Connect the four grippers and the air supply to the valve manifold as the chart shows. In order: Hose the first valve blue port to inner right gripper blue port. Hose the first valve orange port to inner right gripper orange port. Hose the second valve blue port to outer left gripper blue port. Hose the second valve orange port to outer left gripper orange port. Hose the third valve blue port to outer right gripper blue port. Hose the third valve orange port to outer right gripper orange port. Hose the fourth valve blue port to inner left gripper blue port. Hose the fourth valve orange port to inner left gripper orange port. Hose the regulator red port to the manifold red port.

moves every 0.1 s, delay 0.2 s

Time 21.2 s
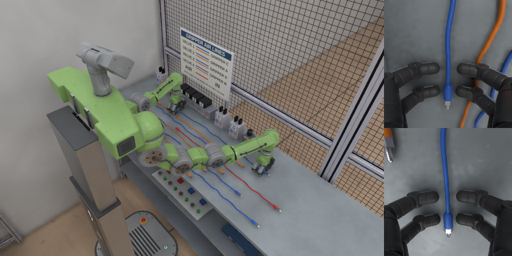C543 R595807492500600500575500566021t518481630i518519630m482519630r482481630e523745462 L478807618501600500434500425021t518518630i518481630m482481630r482519630e430743557

hold
Rt500499501
Rt500505501i500495501m500496501r500504501 Lt500495501i500505501m500504501r500496501
Li500505500
R498503499i500495500m500495500r500504500 Li500505500m500505500r500495500
Rt500503500i500495500m500495500r500505500 Lt500496500i500505500m500505500r500495500
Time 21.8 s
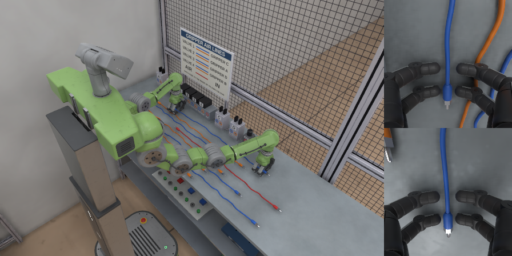C543 R595807492501600501575499566016t518484630i518516631m482517631r482483630e523745462 L478807618501600500434500425017t518516631i518483631m482483631r482517631e430743557

Ri500495500m500495500r500505500 Li500505500m500505500r500495500
Rt500503500i500495500m500500501r500500501 Lt500497500i500505500m500499500r500499500
Rt500503500i500495500m500501500r500499500 Lt500496500i500505500m500499500
Rt500504500i500495500 Lt500496500i500505500
Ri500495500 Lt500496500i500505500
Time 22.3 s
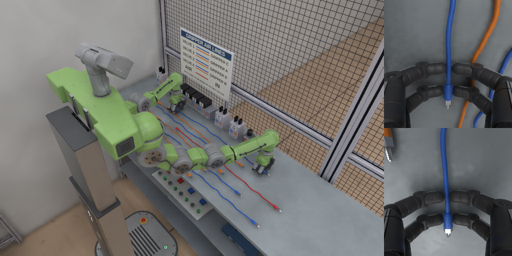C543 R595807492501600501575499566004t518489630i518509631m482513631r482486630e523745462 L477807618500600500434500425006t518512631i518491631m482487630r482514631e430743557

Rt500504500i500495500 Lt500501500i500506500
Rt500507495i500487492m500487493r500512494 Lt500497497i500506496m500506497r500494497
Rt500515488i500476481m500476483r500524484 Lt500488492i500518487m500519489r500482489
Rt500521482i500469471m500469475r500531475 Lt500480485i500527476m500528479r500472479
Rt500520484i500470473m500471477r500530476 Lt500478484i500529474m500529477r500470476
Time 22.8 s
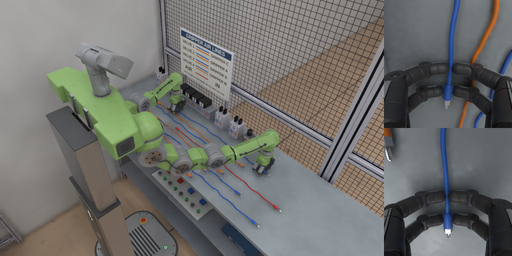C543 R595807492500600501575499566001t518491630i518508631m482511629r482487630e523745462 L478807618501600500434500425002t518512630i518494630m482488630r482514630e430743557

R498495500499498500500i500470475m500472479 L499497499501502499500r500470477
R498483500498495501500r500530478 L500485499502505498500
R497470500497491502500 L499471497504509496500
R494461498497488503500i500470474r500530477 L495462493505513495500t500479484
R487462493495486503500 L490463488504515494500
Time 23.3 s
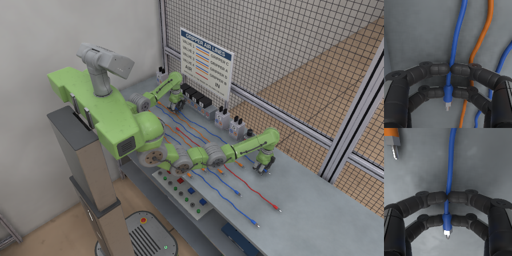C543 R595803492499600499572501570000t519492629i518507629m482510628r482487629e523744462 L478803618502600501430502429000t518510630i518495629m482489628r482512628e429743556

R481468488494484503500t500520484 L485469483504516493500i500529474
R476477485493483503500 L480477480504517493500
R474481484492483502500 L477482478504517493500
R472485482491483501500 L477486476503517493500
R471487480492483500500 L475488475502518493500e477513477
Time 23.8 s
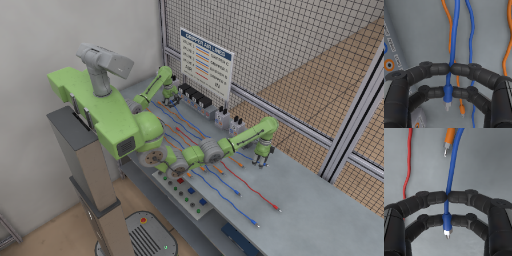C543 R587787486497599489550511586000t519492629i518507629m482510628r482487629e520737463 L471787611516598508414518452000t518510630i518495629m482489628r482512628e419744546

R471489480492484500500 L476489475502517493500e479516481
R472490482492485500500 L477490477501516493500e482514483
R476492484493487500500 L480492480500514494500e486511487
R482494488494490500500 L484494485500510495500
R488496492496494501500 L490497490500507497500
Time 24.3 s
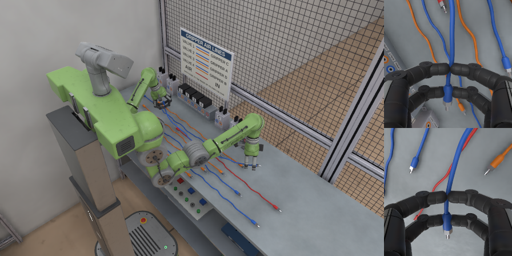C543 R572780477504597476523523595000t519492629i518507629m482510628r482487629e504736458 L460780598532595506407532481000t518510630i518495629m482489628r482512628e407752533

hold
hold
hold
hold
hold
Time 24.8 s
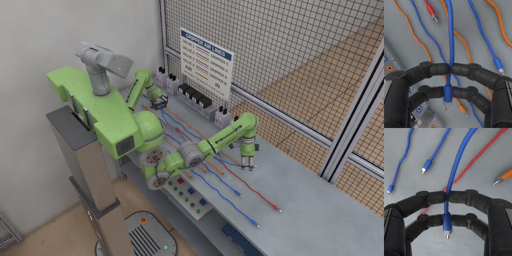C543 R569779474505596472516527595000t519492629i518507629m482510628r482487629e498736457 L457779595536593504407536489000t518510630i518495629m482489628r482512628e403753530

Lr500470477
hold
B500502500
Lm500529478 B500504500
B500506500
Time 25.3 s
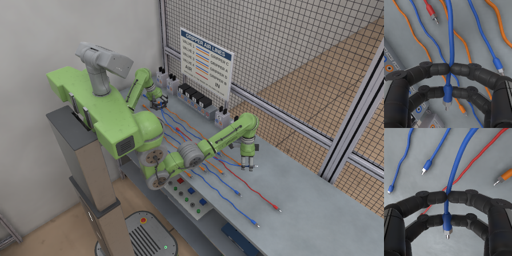C543 R569779474505596472516527595000t519492629i518507629m482510628r482487629e498736457 L457779595535593504407536489000t518510630i518495629m482489628r482512629e403753530

B500507500
Lt500478483 B500508500
B500509500
L499499499 B500510500
B500510500
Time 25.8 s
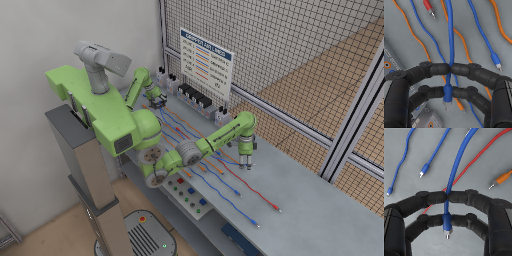C543 R566779477505596472516527595000t519492629i518507630m482510628r482487629e496736459 L454779597535593504407536489000t518509630i518495629m482489628r482512629e401753532

B500510500
B500510500
B500510500
B500510500
B500509500
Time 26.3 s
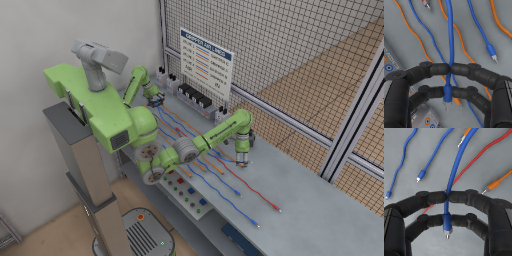C543 R563779481505596472516527595000t519492629i518507630m482510628r482487629e493736463 L451779601535593504407536489000t518509630i518495629m482489628r482512629e398753536

Li500529474 B500508500
B500507500
B500505500
B500504500
hold
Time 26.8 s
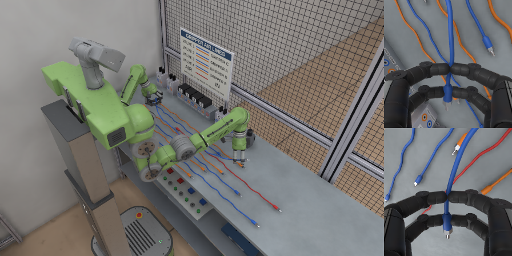C543 R560779484505596472516527595000t519492629i518507630m482510628r482487629e490736467 L448779605535593504407536489000t518509630i518495629m482489628r482512629e395753540

hold
B500501500
B500503500
B500504500
B500505500
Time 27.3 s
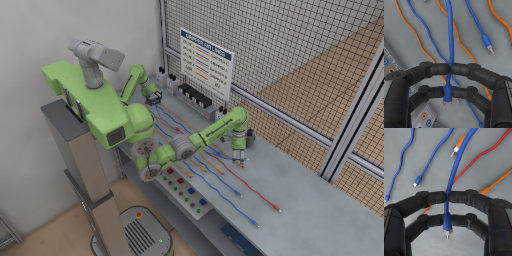C543 R559779485505596472516527595000t519492629i518507630m482510628r482487629e489736467 L447779605535593504407536489000t518509630i518495629m482489628r482512629e394753540

B500507500
Rt500520485 B500509500
B500509500
B500510500
B500510500
